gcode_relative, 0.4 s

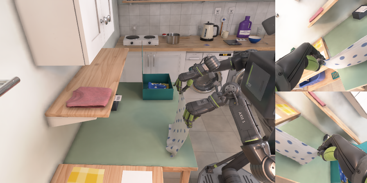R 459 -58 1086, 23 0 -97, 97 -1 23, 0, tips 15 43 124, 22 50 126, 4 48 126, -12 46 122, -28 85 110. L 464 201 1082, 22 1 -98, -98 -1 -22, 0, tips 14 -42 122, 22 -48 125, 5 -45 124, -13 -47 121, -28 -49 109. Base. Camera 647 851 1625, 6 -86 -51, -100 -5 -3

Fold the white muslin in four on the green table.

T1 G91 G1 X6.2 Y-0.1 Z46.1 A-0.1 B3.1 C-0.1 S0.0
T2 G91 G1 X7.6 Y-0.1 Z45.3 A0.2 B2.7 C0.0 S0.0
